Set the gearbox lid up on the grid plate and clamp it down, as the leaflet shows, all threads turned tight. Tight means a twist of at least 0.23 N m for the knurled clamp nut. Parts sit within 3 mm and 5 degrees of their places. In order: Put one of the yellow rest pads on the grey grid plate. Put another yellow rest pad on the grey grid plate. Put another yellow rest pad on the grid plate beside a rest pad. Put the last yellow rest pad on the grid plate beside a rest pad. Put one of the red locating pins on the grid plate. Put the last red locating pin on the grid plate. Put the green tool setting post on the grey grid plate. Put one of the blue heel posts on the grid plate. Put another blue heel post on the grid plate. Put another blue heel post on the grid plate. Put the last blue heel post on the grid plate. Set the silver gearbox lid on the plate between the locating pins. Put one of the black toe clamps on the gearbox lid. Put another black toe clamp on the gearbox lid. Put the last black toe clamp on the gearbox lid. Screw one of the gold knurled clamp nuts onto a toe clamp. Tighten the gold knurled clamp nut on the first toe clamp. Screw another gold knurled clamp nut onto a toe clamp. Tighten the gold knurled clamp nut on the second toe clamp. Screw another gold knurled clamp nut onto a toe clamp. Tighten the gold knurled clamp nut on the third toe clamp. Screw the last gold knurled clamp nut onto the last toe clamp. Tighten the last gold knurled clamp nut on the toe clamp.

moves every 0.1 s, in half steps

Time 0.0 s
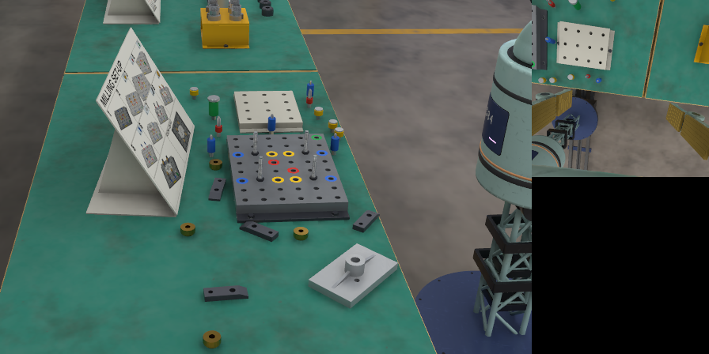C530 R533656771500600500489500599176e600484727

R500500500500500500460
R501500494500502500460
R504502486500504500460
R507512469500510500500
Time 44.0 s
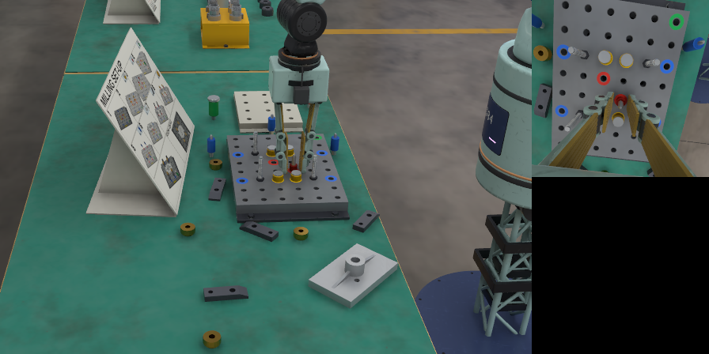C530 R520716634500600500599500511029e551518644

R500498500
R500488500
R500476500
R500458500
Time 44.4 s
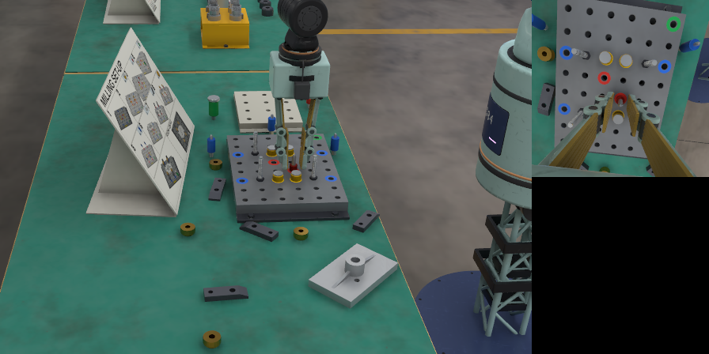C530 R521713634500600500599500511029e553516644

R499446502500500500507
R501448510
R503458523
R507468548500498500500
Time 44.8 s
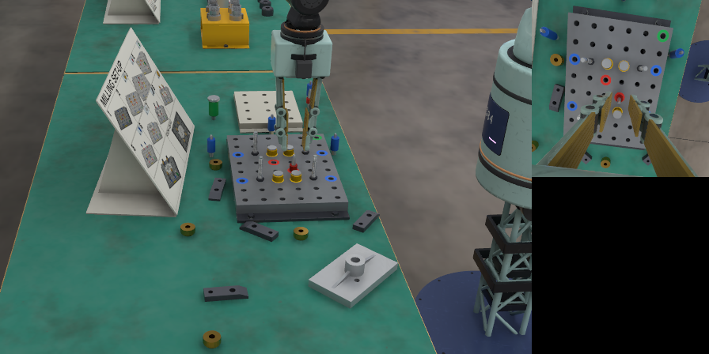C530 R521702638499600500599501511036e560507648

R510474573
R512484590501498498500
R511490599
R514494603
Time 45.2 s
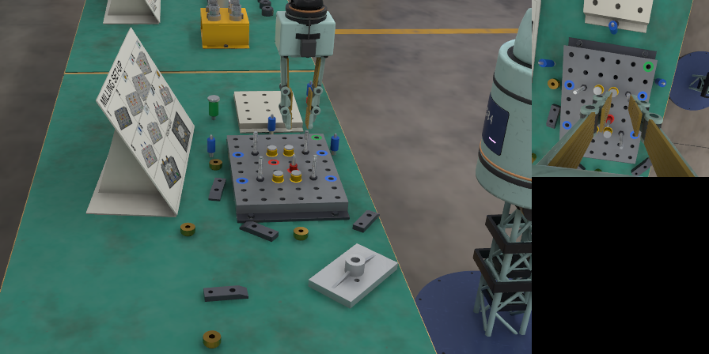C530 R523698658499600499599501512036e562503662

R513498605
R512502602
R512504602
R515504604
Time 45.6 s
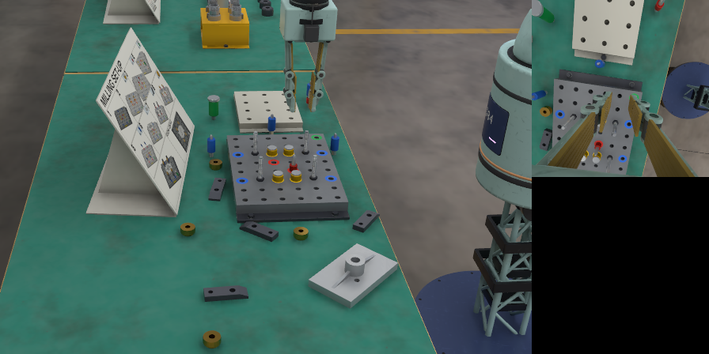C530 R527699681500600499599500512036e562501680

R514506603
R512508602503502499500
R512510602
R514510603
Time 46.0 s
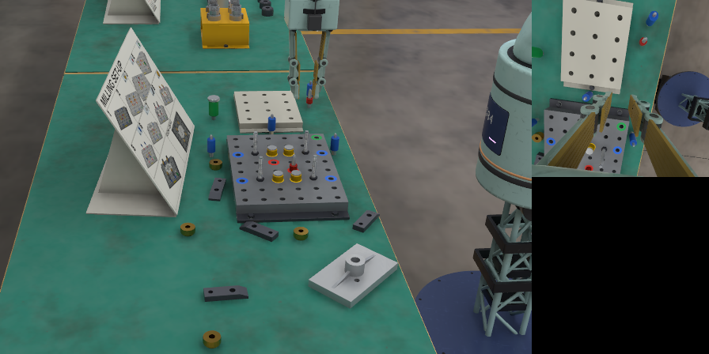C530 R530700703500600498599501512036e562502697

R514512603
R514516603
R513516600
R510516589
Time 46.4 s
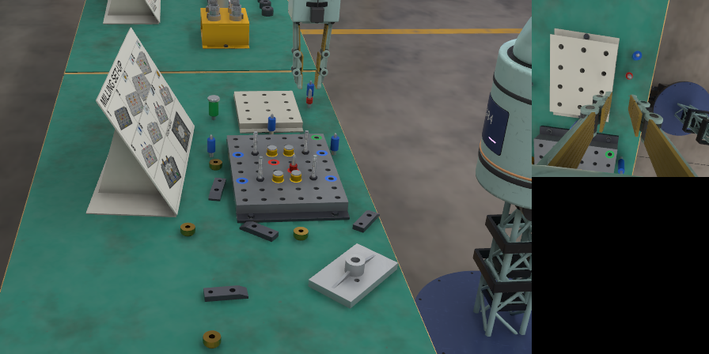C530 R532703725500600498599501512036e563505715

R509516575
R507516551
R505512531
R501508514
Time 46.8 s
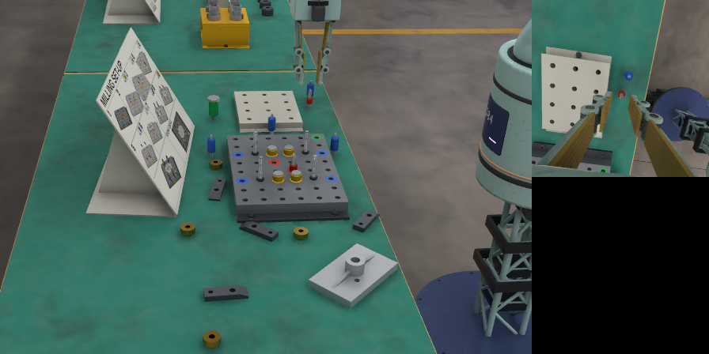C530 R534706735500600499599500511036e563508724

hold
hold
hold
R500506500
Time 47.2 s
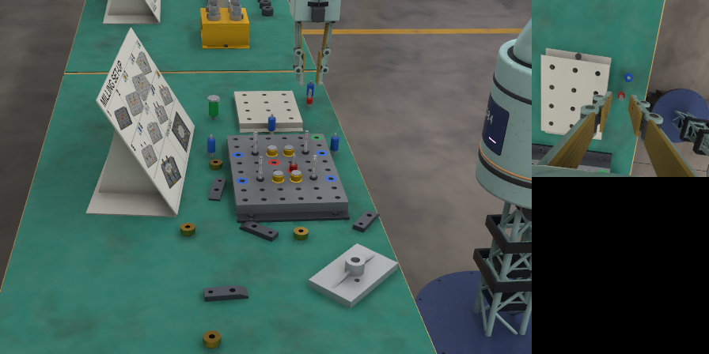C530 R534707736500600500599500511036e563508724

R501516498
R503530499
R503540499
R503546499
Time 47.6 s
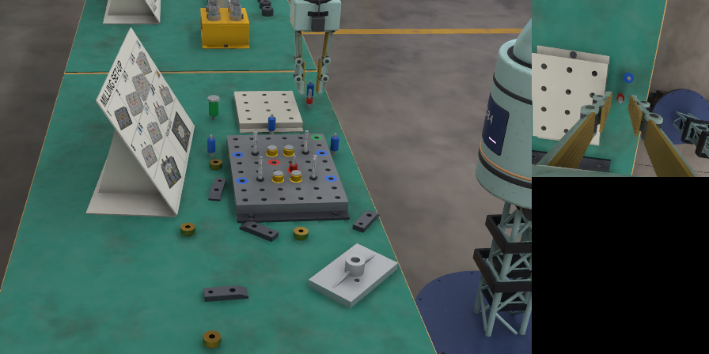C530 R534714735500600500599500511036e559513726

R501542498
R501532498
R500518500
R502508501
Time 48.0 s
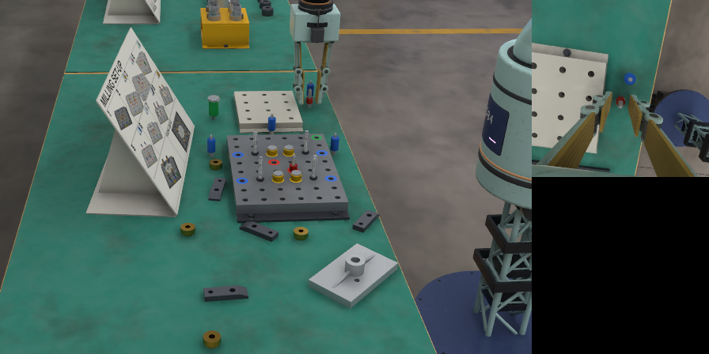C530 R534720735500600500599500511036e554519728

hold
R500500500
R498500499500502500464
hold
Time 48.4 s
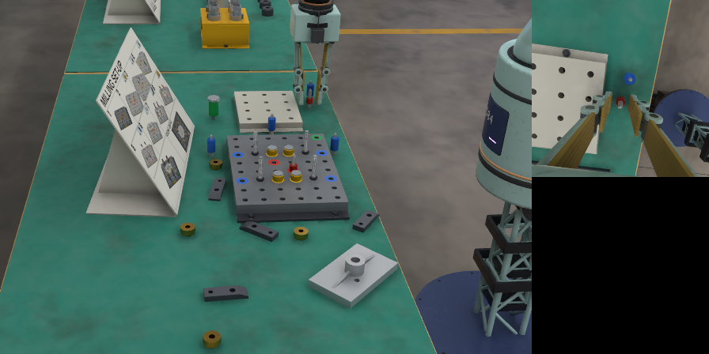C530 R534720735500600500599500511036e554519728

R500500500
hold
hold
hold
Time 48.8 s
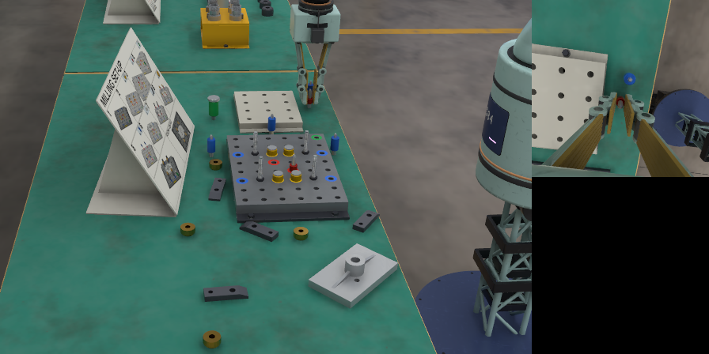C530 R534720735500600500599500511016e554519728

hold
hold
R500488500
R499472495
R496454479
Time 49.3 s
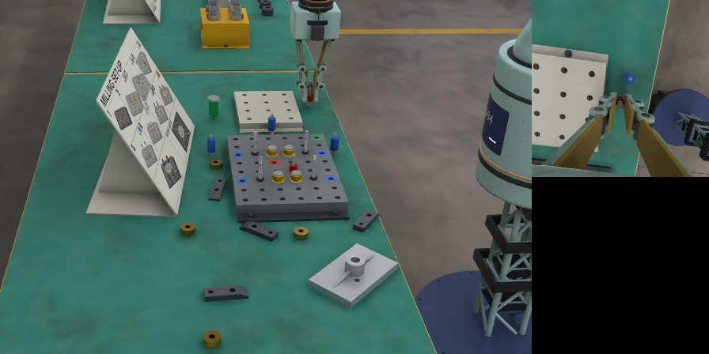C530 R534717735500600500599500511016e555517727

R490444462
R484442437500498500500
R479448418
R475460404
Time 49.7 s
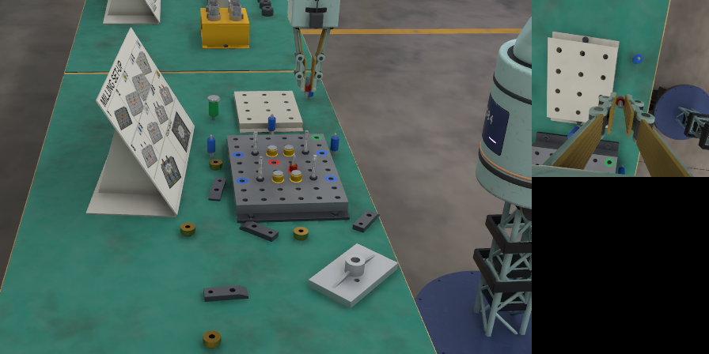C530 R531705722499600501599501511016e561506713

R474468399498498499500
R472478398
R473484396497498498500
R471492395
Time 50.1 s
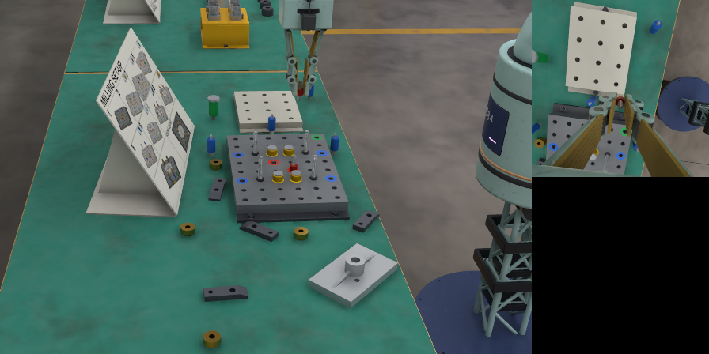C530 R525699700500600502599500512016e561502694

R471496395
R472500393
R473504392
R472508393
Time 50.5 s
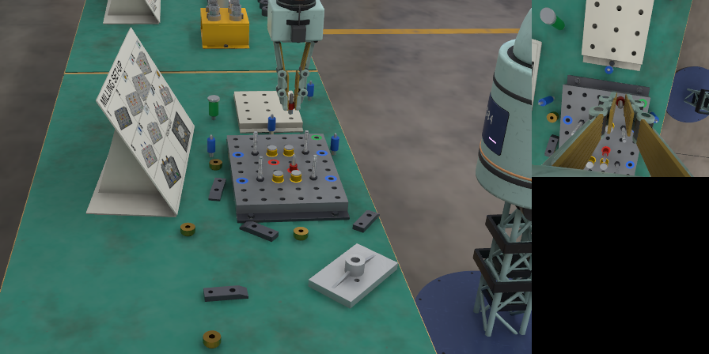C530 R518699676501600502599499513016e559504676

R471514395
R471520395495500501500
R474526399495502501500
R477532412
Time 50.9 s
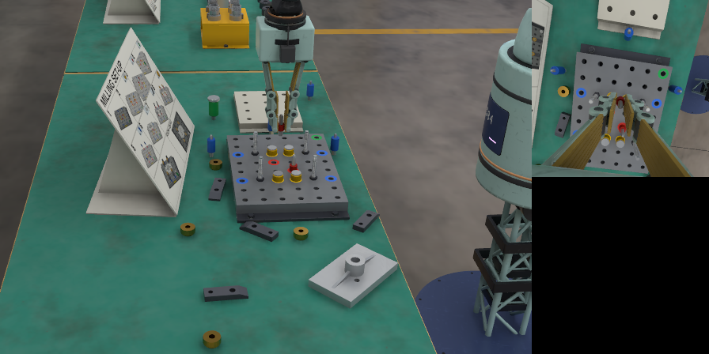C530 R512703654501600502599499512016e556509660

R481536429496502502500
R490536454
R494528478
R499516495
